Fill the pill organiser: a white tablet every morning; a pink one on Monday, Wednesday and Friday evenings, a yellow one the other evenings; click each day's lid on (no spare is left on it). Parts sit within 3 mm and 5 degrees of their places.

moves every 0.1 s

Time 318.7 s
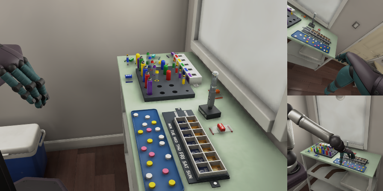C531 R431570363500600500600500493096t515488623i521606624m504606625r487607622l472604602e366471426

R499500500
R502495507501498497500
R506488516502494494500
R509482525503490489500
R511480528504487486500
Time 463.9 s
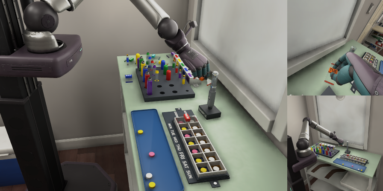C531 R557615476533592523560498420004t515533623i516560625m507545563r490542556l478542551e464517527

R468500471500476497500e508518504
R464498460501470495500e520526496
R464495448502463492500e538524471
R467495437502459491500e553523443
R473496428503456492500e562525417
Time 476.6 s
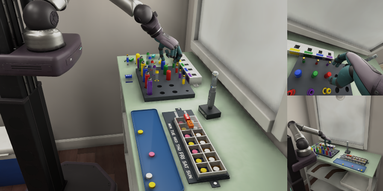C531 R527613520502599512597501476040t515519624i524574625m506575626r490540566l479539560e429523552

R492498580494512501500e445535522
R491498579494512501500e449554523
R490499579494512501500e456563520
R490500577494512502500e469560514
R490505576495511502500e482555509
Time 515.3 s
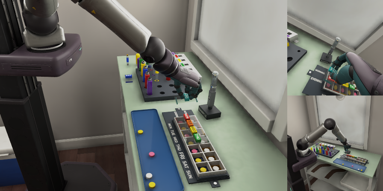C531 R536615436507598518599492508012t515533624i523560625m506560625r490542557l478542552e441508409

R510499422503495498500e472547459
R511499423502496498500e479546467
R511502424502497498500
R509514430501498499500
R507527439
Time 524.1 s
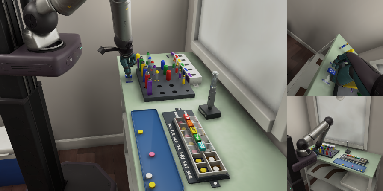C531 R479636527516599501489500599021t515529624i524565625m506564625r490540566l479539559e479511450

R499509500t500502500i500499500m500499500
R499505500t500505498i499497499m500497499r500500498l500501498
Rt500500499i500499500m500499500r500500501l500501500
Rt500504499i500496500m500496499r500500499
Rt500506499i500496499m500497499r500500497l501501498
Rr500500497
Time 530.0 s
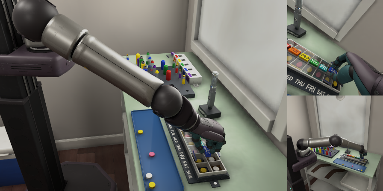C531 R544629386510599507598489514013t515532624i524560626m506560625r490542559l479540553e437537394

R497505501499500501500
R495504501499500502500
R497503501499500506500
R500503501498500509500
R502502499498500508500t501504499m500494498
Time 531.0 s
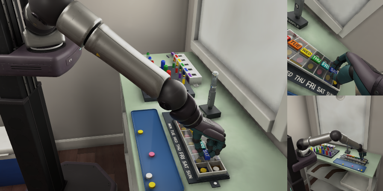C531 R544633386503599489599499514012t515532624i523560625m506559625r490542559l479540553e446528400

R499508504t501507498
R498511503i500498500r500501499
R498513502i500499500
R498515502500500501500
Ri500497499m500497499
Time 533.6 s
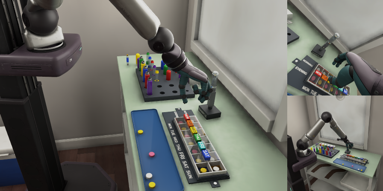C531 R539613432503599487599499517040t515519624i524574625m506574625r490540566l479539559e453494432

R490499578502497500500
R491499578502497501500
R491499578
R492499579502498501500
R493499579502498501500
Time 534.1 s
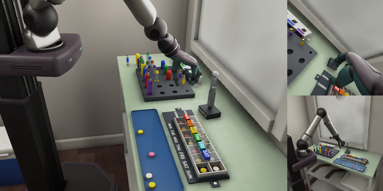C531 R536613462503599489598499520040t515519624i524574625m506574625r490540566l479539559e459488455

R495499578502497500500
R495500578502497500500
R496500578502497500500
R497499579502497501500
R498499579
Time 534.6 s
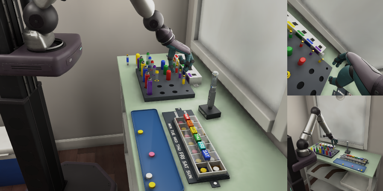C531 R535613493503600492597499524040t515519624i524574625m506574625r490540566l479539559e461487479

R498499579502497501500
R499499579
R500499578502497500500
R501499578502497500500
R502499578502497500500
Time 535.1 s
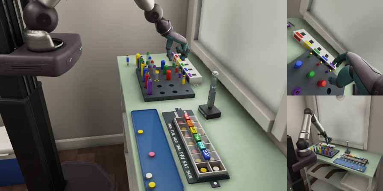C531 R536613523502600494596500527040t515519624i524574625m506574625r490540566l479539559e457490505

R503499578502497500500
R504499578502497500500
R504499578502498501500
R505499578502498501500
R504499579502498500500
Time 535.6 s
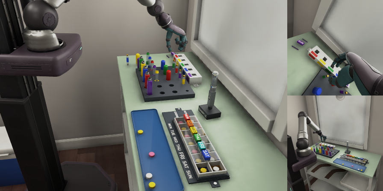C531 R538613554501600497595500530040t515519624i524574625m506574625r490540566l479539559e451500526

R504499578502497500500
R504499578502497500500
R505499577502497500500
R505504577
R504513573
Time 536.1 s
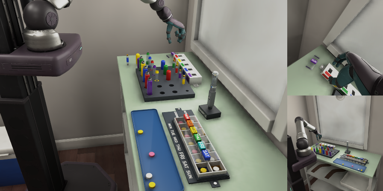C531 R541613584500600499594500533040t515519624i524574625m506574625r490540566l479539559e447515541

R502531561501499500500
R501547546
R500555527
R500552513
R499537504
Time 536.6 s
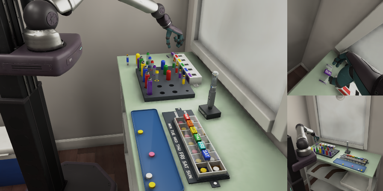C531 R542629602500600499594501534040t515519624i524574625m506574625r490540566l479539559e449537548

hold
R499508499
R499502499
hold
hold
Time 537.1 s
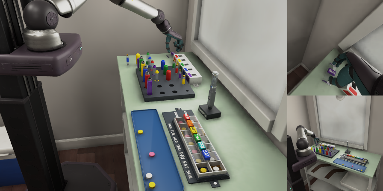C531 R542635602500600500594500534040t515519624i524574625m506574625r490540566l479539559e450541549

hold
hold
hold
R499498498
R498498497
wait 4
R499505499t500510500i500490500m500490500
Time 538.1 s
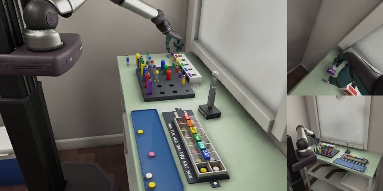C531 R542635602500600500594500534040t515519624i524574625m506574625r490540566l479539559e450540549

R499510499t500512500i500489500m500489500
R499512499t500512500i500489500m500489500
R499509499t500502500i500499500m501500500
Rt500505498i499497499m500498499r500500498l500500498
Rt500500499i500499500m501500500r499500500l500500501
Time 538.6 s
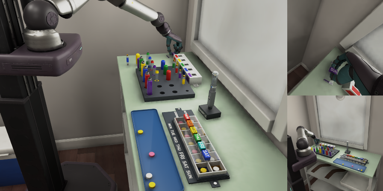C531 R542638602500600500594500534018t515531624i524564625m506564625r490540566l479539559e451543549

Rt500505499i500497500m500497500r500500499l500500499
Rt500505500i500497500m500497500r500500497l500501498
Rt500505499r500500497l501500497
Rt500505499i499497499m500497499r500500497l501501497
Ri499497499m500496499r500500497l501501498
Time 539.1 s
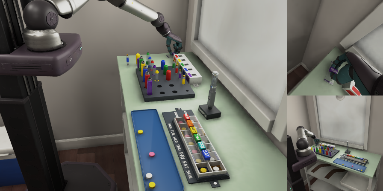C531 R542638602500600500594500534013t515534624i524561625m506562625r490540562l479540556e451543549

R499497499l500500498
R499486499t501505499r500500497l500500498
R499472498m500497499r500501498l500500498
R499452497e492469497
R498439491e490457494
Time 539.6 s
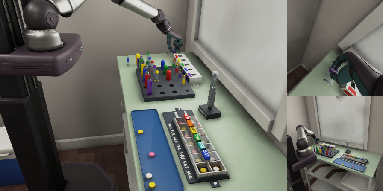C531 R542632602500600500594500534013t516533624i523561625m507561625r490541559l479540553e450538548

R498441474501500500500t500506498r500501499l500501499e490448489
R496453455e493442481
R495471438501501500500
R494485428502501500500
R493494423502502500500
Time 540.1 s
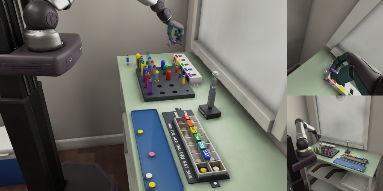C531 R541616586500600501594499533013t515534624i523561625m507561625r490542558l478541552e448517541

R492498422502502500500
R492499421502502500500
R492499421502502500500
R493499421502502500500
R493499421502502500500
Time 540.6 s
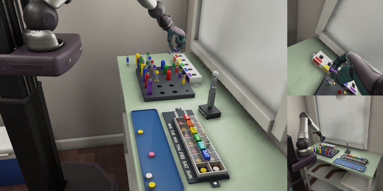C531 R538616555501600504595498531012t515534624i523561625m507561625r490542558l478541552e456500520

R493499422503502499500
R493498422503502499500
R493498422503502499500
R494498421503502500500
R495498421503502500500
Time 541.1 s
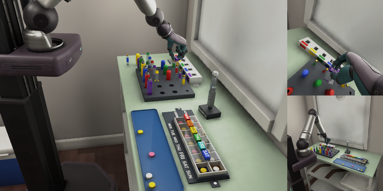C531 R536616526502600508596496528012t515534624i523561625m507561625r490542558l478541552e465492490

R497498421503502500500
R498498421502502499500
R498499420502502499500
R499500420503502499500
R500500420503502500500
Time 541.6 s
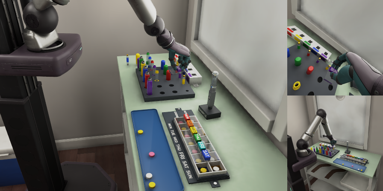C531 R535615496503599510597495525012t515534624i523561625m507561625r490542558l478541552e465492457

R501499420503503500500
R501499420503503499500
R502499420503503499500
R503499419503503499500
R504499419t499506499i500498500m499497499r499501499
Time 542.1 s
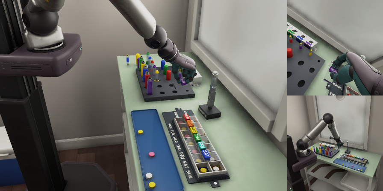C531 R536616466504599514597493522012t515534624i523561625m507561625r490542558l478541552e455500426

R505499420503502499500
R506499421503502499500
R506499421503503499500
R507499421
R507500422502503499500
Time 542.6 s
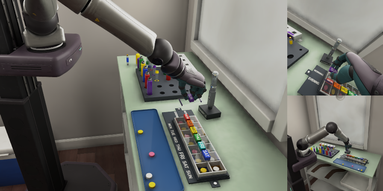C531 R539615435505598518598492519013t515534624i523561626m506561625r490542557l478541552e441514404

R507500422502502499500
R507500422502502499500
R507499422502502499500
R507499422502502499500
R506500423502502499500
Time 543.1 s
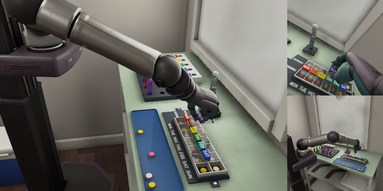C531 R542615408506598520598491516013t515534624i523561626m506561625r490542557l478541552e433529394

R506502424502502499500
R506513430
R505526439
R503536458
R501538476
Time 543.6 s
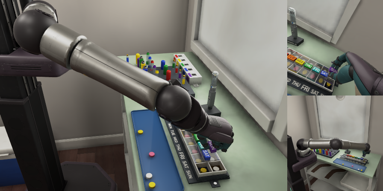C531 R545622379507597522598489514013t515534624i523561626m506561625r490542557l478541552e437546392

R500529490
hold
hold
R499502500
hold
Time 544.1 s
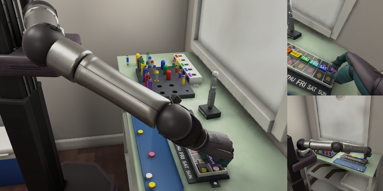C531 R545629376507597522598489514013t515534624i523561626m506561625r490542557l478541552e439552392

hold
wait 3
R499499503
hold
R499499503
hold
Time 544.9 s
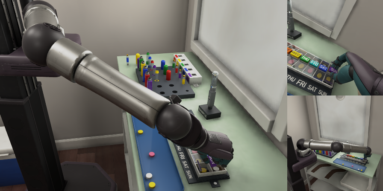C531 R545629376507597522598489514013t515534624i523561626m506561625r490542557l478541552e439552392

hold
R499502501
R498504501
R496505501
R495503501500500501500
R497503501499500505500
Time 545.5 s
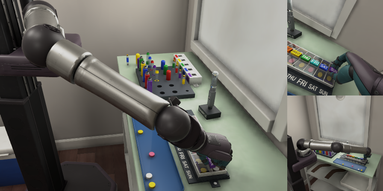C531 R544631376507597522599490514013t515534624i523561626m506561625r490542557l478541552e439552392

R500502501498500509500
R502502499498500509500
R502501498496500506500
R501502501487500501500
R500503506479500498500
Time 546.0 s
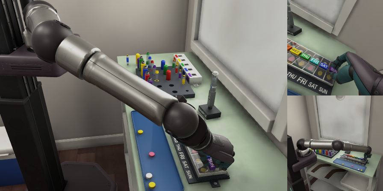C531 R545632376499598518599499514012t515534624i523562626m506562625r490542557l478541552e444550394

R499504508480500497500
R499506507
R499508504
R499511503
R499513503
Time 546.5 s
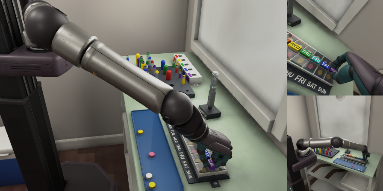C531 R545633376502600500599498514012t515534624i523561626m506562625r490542557l478541552e443542395

R499514502
R499514502t501505499i500496499
hold
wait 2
R499512503t500503499i500498499m500498499
R499509503t499500500i499500500m500499500
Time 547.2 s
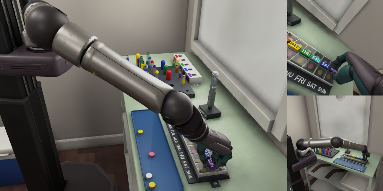C531 R545633376502600500599499514013t515534624i524561625m506562625r490542557l478541552e443543395

R499507503t500498500i500502500m500502500
R498504503t500496500i500505500m500505500
R498502502t500488500i500512500m500511500r500500502l500500502
R499497502t501472500i501521500m500524499l500499504
R499487502t501455499i500537499m500533499r500498506
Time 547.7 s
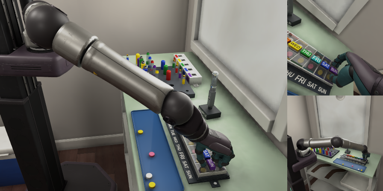C531 R545633377501600500599499514043t515519624i524576625m506578625r490542559l478541555e443542395

R498475503t502448494i500550492m500542497l501498505
R491459507t501467494i499528497m500525499r500500503
R483449513t500492499i500508500m500510501r500500502
R470450521t499506503i500493504m500498502r500500502l500500502e467451502
R458458529t499509504
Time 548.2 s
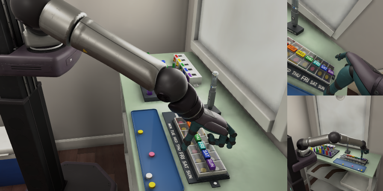C531 R540618380502600500599498514096t516484622i524607624m506607625r490541565l478539559e437530396

R450465535500500500500r500500502
R447470538
R449473536
R455478532
R468484523
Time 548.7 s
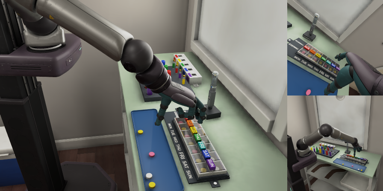C531 R521607393502600500599498514096t515488623i524606624m506607625r490541566l478539560e420511399

hold
hold
hold
hold
hold
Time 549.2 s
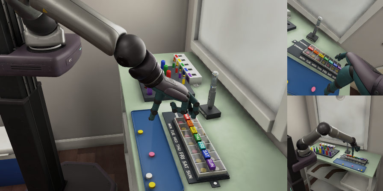C531 R518606396502600500599498514096t515488623i524606624m506607625r490541566l478539560e417508401

hold
hold
hold
hold
hold
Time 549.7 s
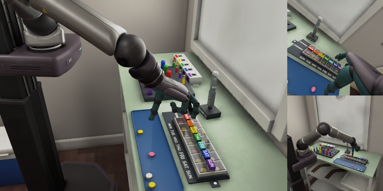C531 R518606396502600500599498514096t515488623i524606624m506607625r490541566l478539560e417508401

done
